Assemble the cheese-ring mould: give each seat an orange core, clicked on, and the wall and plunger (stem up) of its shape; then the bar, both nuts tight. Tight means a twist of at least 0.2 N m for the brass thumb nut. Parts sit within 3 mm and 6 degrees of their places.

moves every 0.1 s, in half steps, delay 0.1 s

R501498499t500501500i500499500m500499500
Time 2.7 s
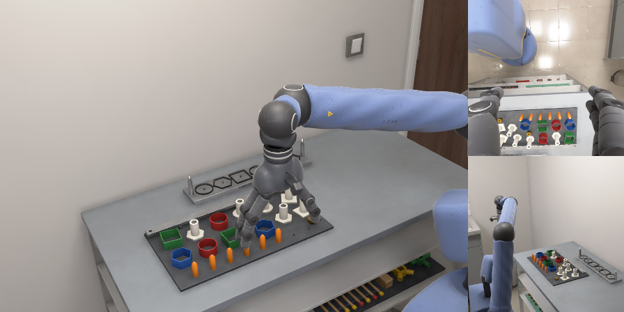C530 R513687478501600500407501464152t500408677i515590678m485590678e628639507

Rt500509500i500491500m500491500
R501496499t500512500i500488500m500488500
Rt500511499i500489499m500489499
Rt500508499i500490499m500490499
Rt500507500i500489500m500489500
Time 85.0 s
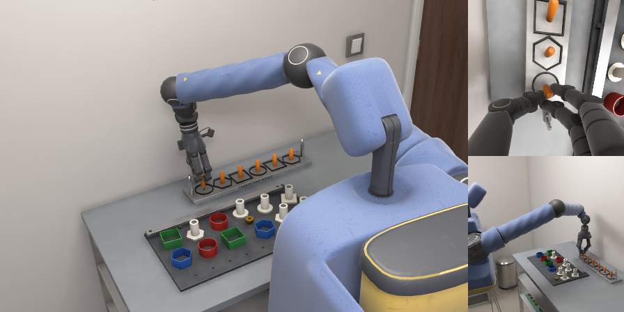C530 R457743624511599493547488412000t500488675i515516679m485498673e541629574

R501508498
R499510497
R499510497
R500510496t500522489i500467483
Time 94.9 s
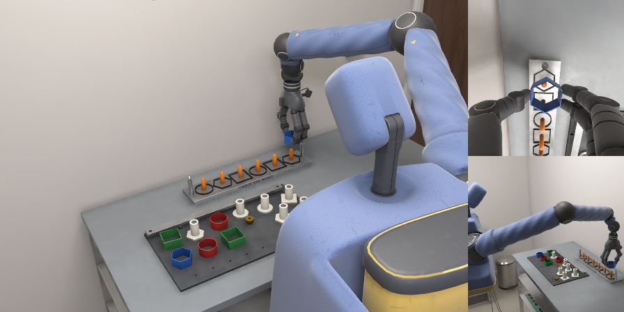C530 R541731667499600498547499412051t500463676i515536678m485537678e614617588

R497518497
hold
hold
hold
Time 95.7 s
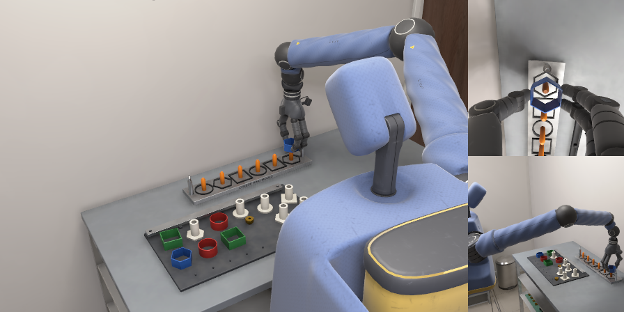C530 R540739667500600498547499412051t500463676i515536678m485537678e613623590

R499542497501500498500e492544514
R499526497
R498514495
R500508496
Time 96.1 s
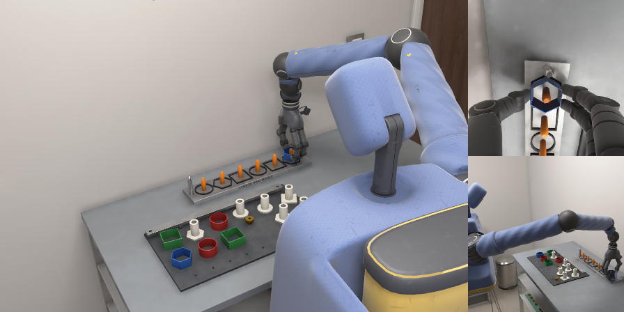C530 R540747667501600499547498412051t500463676i515536678m485537678e613628591

R499502497
hold
hold
R499498497t500507499i500494499m500494499
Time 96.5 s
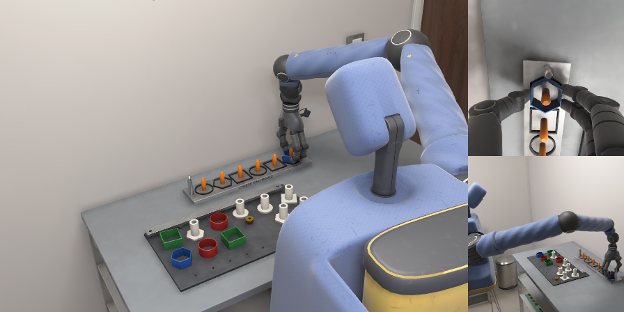C530 R540748666501600499547499412051t500463676i515536678m485537678e613629591

Rt500502500i500498500m500498500
R499498497t500499500i500501500m500501500
Rt500498500i500502500m500502500
Rt500497500i500503500m500504500
R499496497t500496500i500504500m500505500
R499480497t500496500i500505500
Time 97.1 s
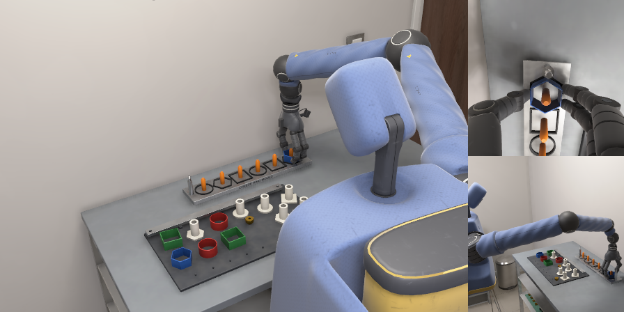C530 R540749667501600499547499412057t500460676i515539678m485539678e613629592

R499460497
R499436497t500498500
R500420496
R497420490
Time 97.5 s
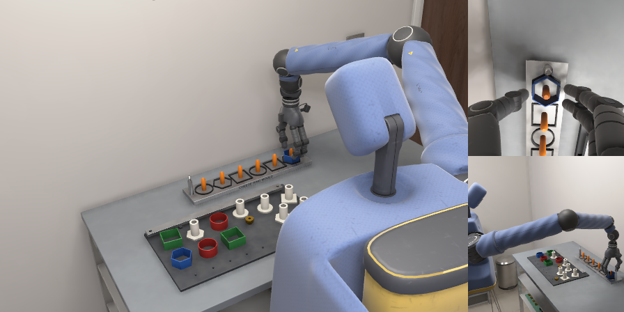C530 R540739667501600499547499412064t500456676i515543678m485542678e614623589

R492432484
R480460459
R468484435e507486494
R459500414e510490496
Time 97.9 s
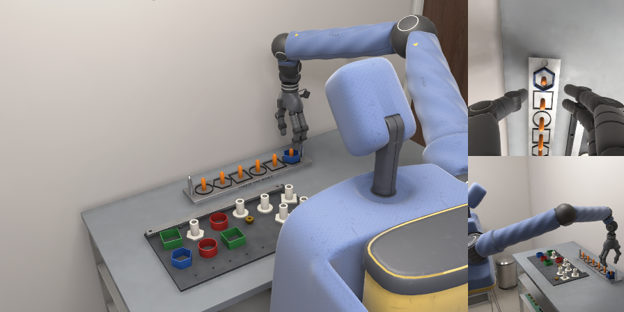C530 R537728661501600499547499412064t500456676i515543678m485542678e616616587

R453502403e510496497
R450504400e506502500
R450506400e504504502
R450508400e499504502
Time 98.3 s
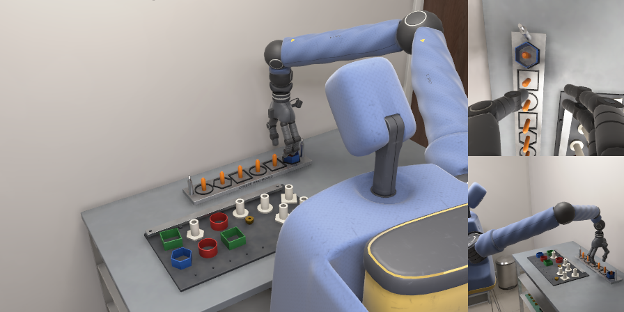C530 R527729641501600500547499412065t500456676i515543678m485542678e618614586

R451508398497500501500e495504502
R451506398e490504503
R450504400499500502500e486504503
R452506401e480506503
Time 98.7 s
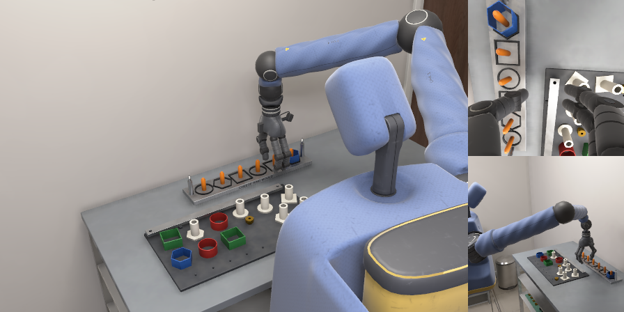C530 R517731619501600500547500412065t500456676i515543678m485542678e616614586

R452506399e473506504
R451506398e468506504
R450506400e464508505
R450506400e460508503
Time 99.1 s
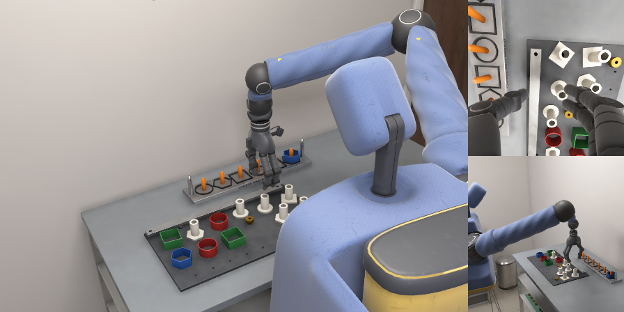C530 R507733598500600500547500412065t500456676i515543678m485542678e609614586

R450506400e454508503
R452506401e450506501
R451506398e446506500
R451510398e442510500
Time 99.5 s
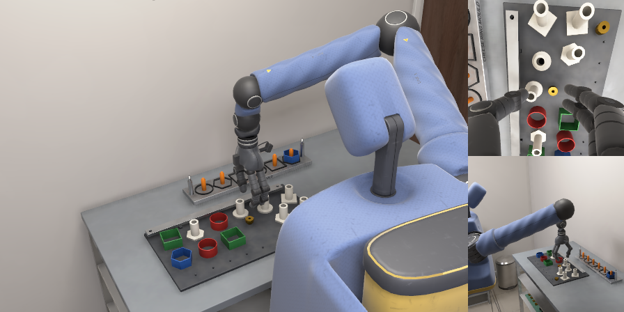C530 R498735579500600500547500412065t500456676i515543678m485542678e601614586

R452514401e440512499
R458516412499500502500e442514498
R464518425e449516499
R478522454
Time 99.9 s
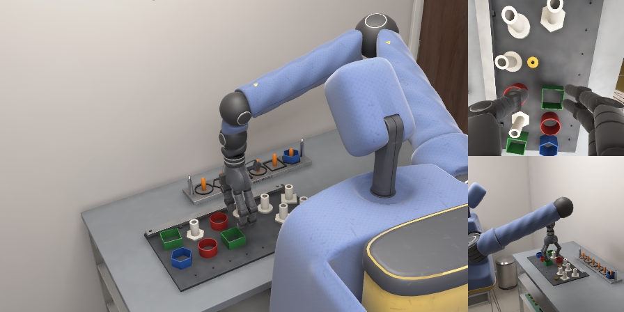C530 R487738557500600501547501412065t500456676i515543678m485542678e584616585

R489524478
R497516492
hold
hold
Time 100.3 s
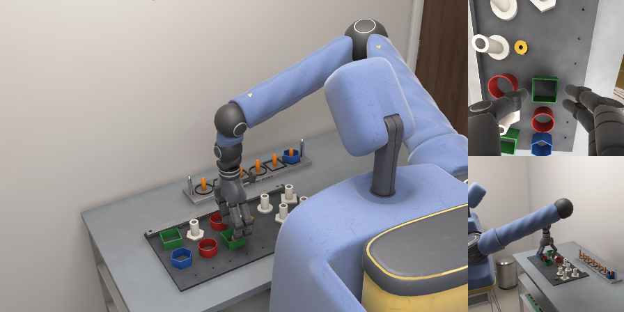C530 R485743553499600500547500412065t500456676i515543678m485543678e582618586

hold
R496514498501498498500
R494530500t500504500i500496500m500496500
R496536500t500505500i500495500m500495500
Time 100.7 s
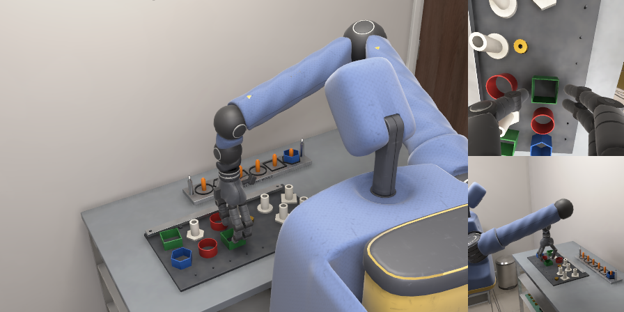C530 R484746553500600500548500412064t500456676i515543678m485542678e580621586

R498530499i500495500m500495500
R499516497t500505500i500494500m500495500
Rt500505500i500494500m500495500
Rt500499500i500494500m500499500
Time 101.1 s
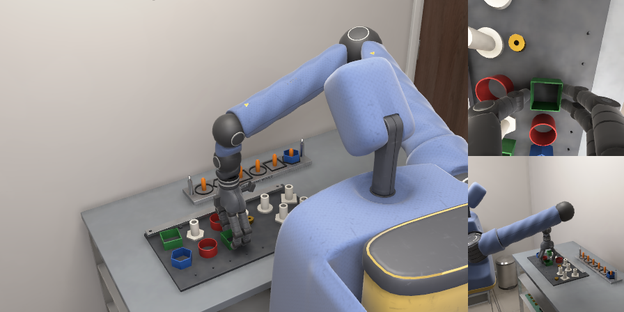C530 R484750553500600500547500412053t500461677i515537679m485537678e579624587

Rt500503499i500498499m500498499
Rt500507499i500496499m500495499
Rt500512498i500494498m500493499
Rm500493499
Ri500492498m500492499
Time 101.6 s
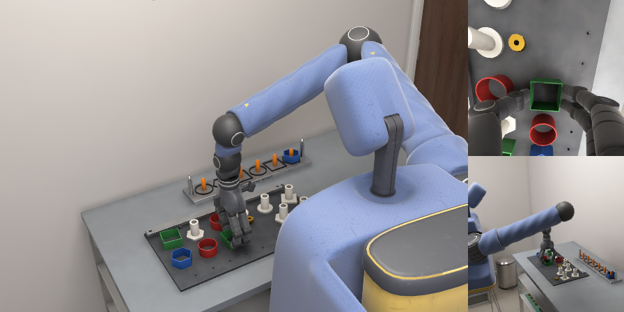C530 R484750553500600500547500412052t500462676i515536678m485536678e579624587

R499494497t500510498
R501484498
R500468500
R502448505e516468492
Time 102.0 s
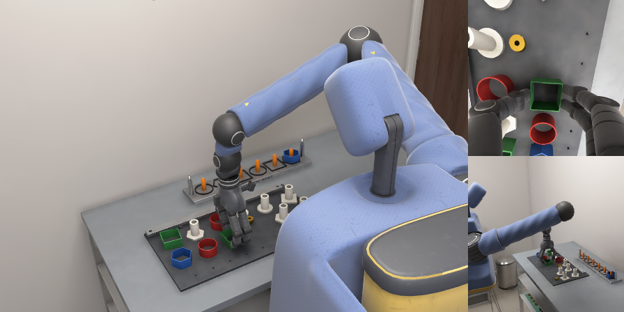C530 R484748553500600500547500412051t500462676i515536678m485536678e580622587

R506436517e526458489
R517442544
R528454570
R536468588
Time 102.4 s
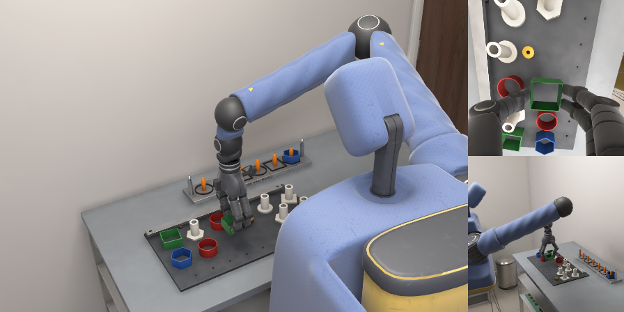C530 R487737560500600500547500412051t500462676i515536678m485536678e589614585

R537478595
R536488597e550498503
R535492596e544500503
R536494597e540504503
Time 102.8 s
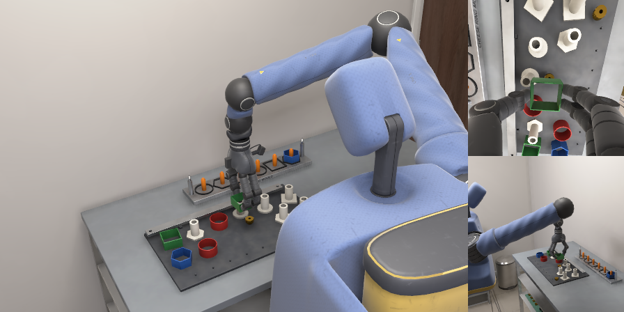C530 R494733578500600499547499412051t500462676i515536678m485536678e598613586

R537494595e537506504
R537494595e533506505
R538494597e529506503
R536494597e523508503
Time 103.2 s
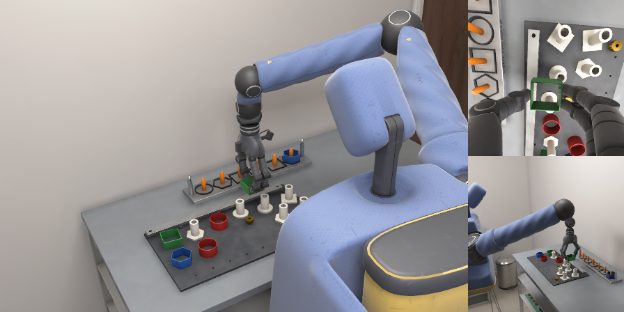C530 R502732599500600499547499412051t500462676i515536678m485536678e606614586

R537494595e518508503
R536494597502500501500e514508503
R536496597e507508503
R537494595
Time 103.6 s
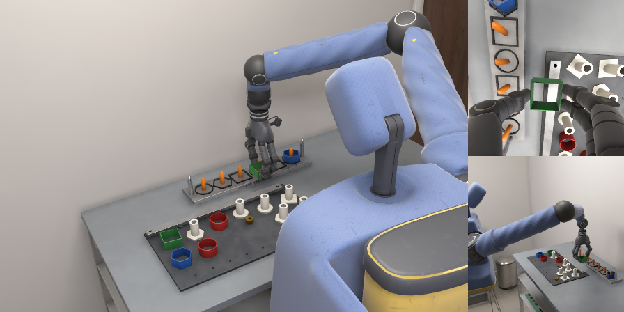C530 R510731621500600499548499412051t500462676i515536678m485536678e610615587

R537492595
R537494595
R536496592
R531498579
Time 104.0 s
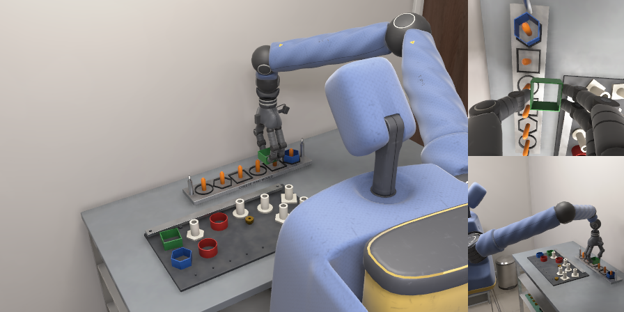C530 R519731645499600499548499412051t500462676i515536678m485536678e610617588

R524502564
R513512538
R507520516
R502514501
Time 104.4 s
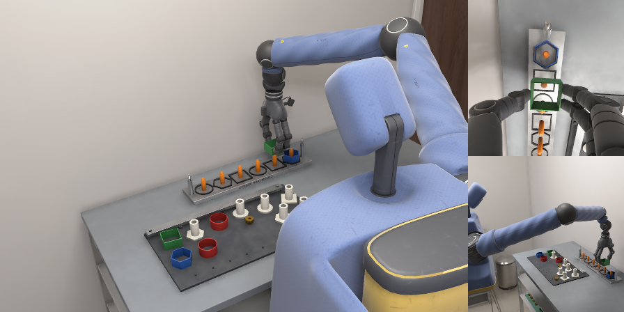C530 R524733657499600499548499412051t500462676i515536678m485536678e607620589

hold
hold
hold
R498512499
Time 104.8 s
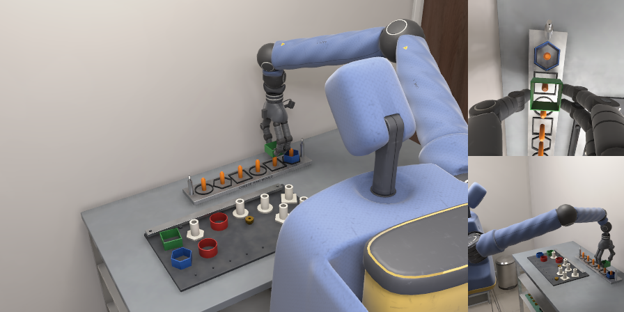C530 R524734657499600500548500412051t500462676i515536678m485536678e608621589

R496528498
R496544498e487528510
R498548499
R499540497
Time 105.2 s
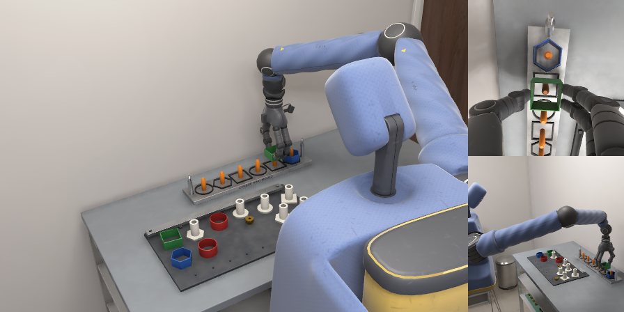C530 R524742658500600499548500412051t500462676i515536678m485536678e606625591

R499526497
R499514497
R499508497
R499504497
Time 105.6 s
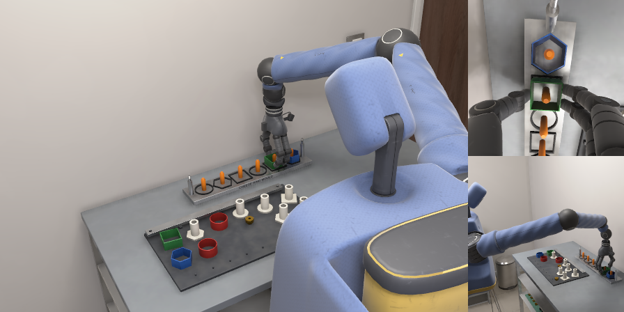C530 R524748658499600499548500412051t500462676i515536678m485536678e606628591

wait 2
Rt500508498i500494499m500494498
R499500497t500503500i500498500m500498500
Rt500499500i500501500m500501500
Rt500498500i500502500m500502500
Rt500497500i500503500m500503500
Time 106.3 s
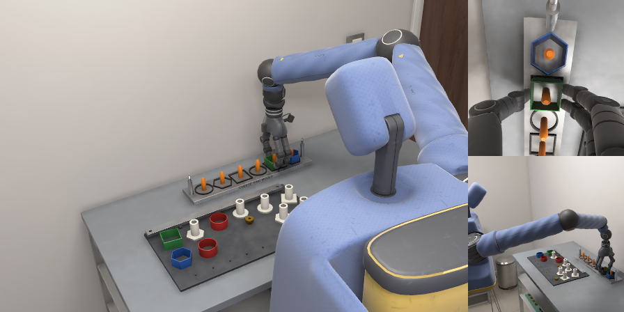C530 R524748658499600500548500412054t500461677i515537678m485537678e606628592

R499496497t500496500i500504500m500504500
R500480496t500495500i500505500m500505500
R500464496t500497500
R497444492500502500500t500498500i500502500
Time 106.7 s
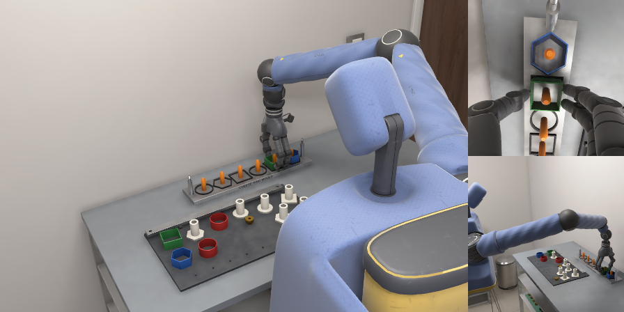C530 R524746658499600500548500412063t500457677i515542678m485542678e607626591

R491436485500506500500
R479448466500510500500
R467470443500512500500e495486496
R455484426500516500500e493492497
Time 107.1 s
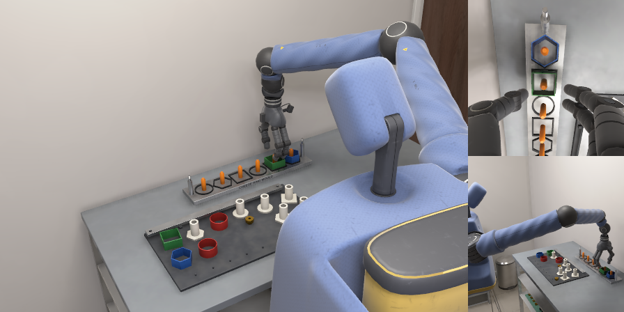C530 R521736653499600500543500410065t500456677i515543678m485543678e608621589

R447492414498520499500e489500500
R445496407498522499500e487504501
R445494407498522499500
R445496407498522499500
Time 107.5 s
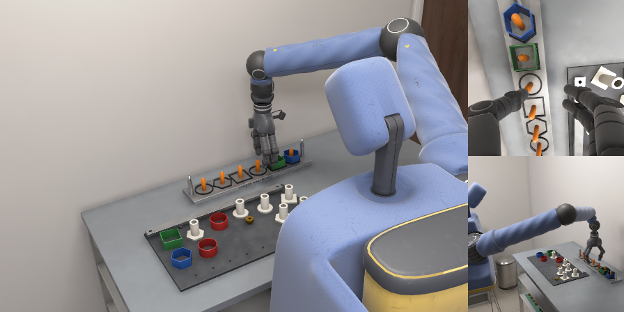C530 R511735637499600500531500405065t500456677i515543678m485543678e607620589

R444496408500522500500e476504501
R442496408499524502500e464480492
R443494406497524501500e461478491
R445494407498524499500e461494495
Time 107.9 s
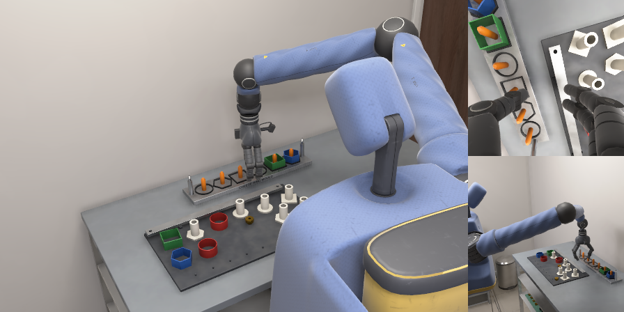C530 R498734615499600501512501401065t500456677i515543678m485543678e599616587

R445496407498524499500e461508499
R446496409498522499500e460508499
R444494408497520501500e456506497
R446494409500520500500e450502495
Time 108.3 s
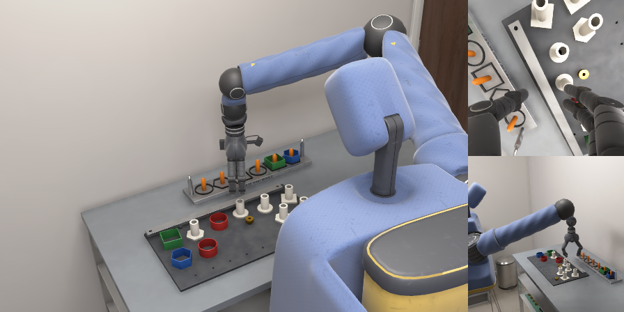C530 R488734598500600500496500400065t500456677i515543678m485543678e593616587

R446496409500518500500e440480482
R452498420498514499500e447476481
R462500435497510501500e460494488
R477512461499506502500
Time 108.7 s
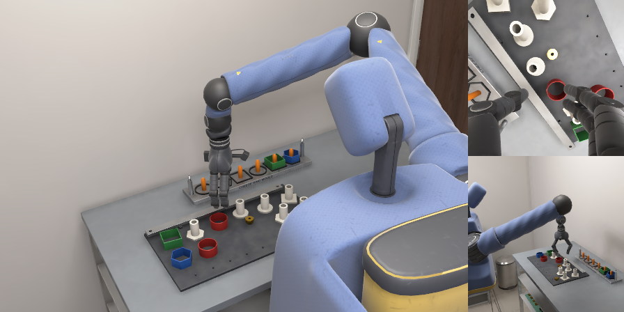C530 R476733578500600501482501402065t500456677i515543678m485543678e579612583

R490520481
R496514494
R499502497498500499500
hold
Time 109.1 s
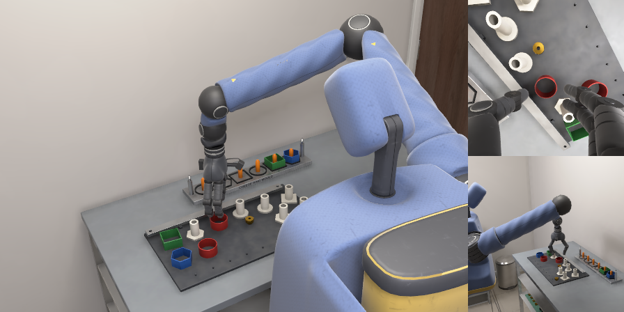C530 R474737574499600500480500402065t500456677i515543678m485543678e577614583

hold
R496512498
R493530501
R494548500
